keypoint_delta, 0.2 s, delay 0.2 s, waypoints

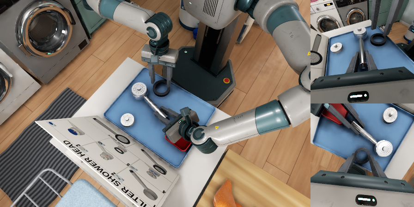R -9 741 452, 1 98 -19, -95 7 31, 58. L -14 780 331, -54 58 61, 75 0 66, 26. Base. Camera 806, -4 90 43, 100 4 0

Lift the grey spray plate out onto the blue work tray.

R419511592486431394528426346 L500501500480500482519500516 B500501500
